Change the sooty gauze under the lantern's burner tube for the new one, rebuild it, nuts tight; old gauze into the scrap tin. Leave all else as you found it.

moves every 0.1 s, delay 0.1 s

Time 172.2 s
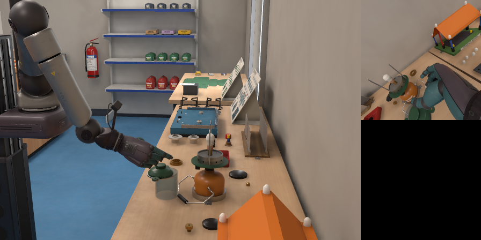C516 R480609545562540567570511429040t515509625i515584625m507544574r490540566l478539560e393508523

R486552491512468485500
R489552498511472487500
R494551511508479490500
R500545520505488494500
R503535522
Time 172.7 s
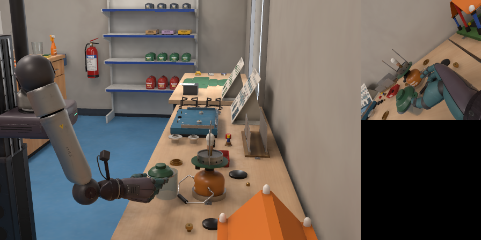C516 R474630543535516592593502464040t515509625i515584625m507544574r490540566l478539560e400543511

R504522517500498499500
R502511510
Re498504499
hold
hold
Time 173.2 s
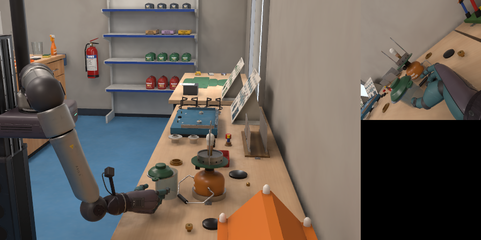C516 R475640549530514594595500469040t515509625i515584625m507544574r490540566l478539560e404554511

hold
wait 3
R500499501
hold
hold
Ri500501500m500500501
